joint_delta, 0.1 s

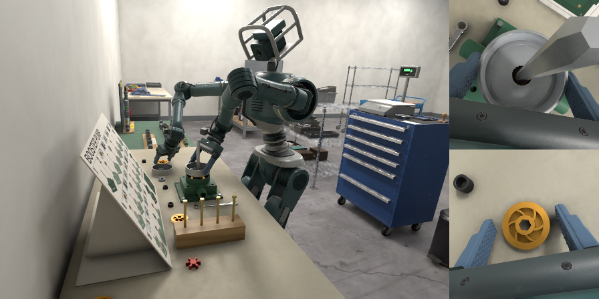R joints 87 37 -126 100 -123 83 -32, 454 -307 17, 18 -57 -81, -95 -30 0, 74. L joints 105 15 -130 126 48 -75 134, 410 82 108, 59 10 -80, 17 -99 0, 99. Torso joints 436. Base. Camera 819 1100 523, -44 -85 -29, -89 45 4

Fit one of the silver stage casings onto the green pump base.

R499500500499499499500500 L466509509492477483491490 T501 B500500500
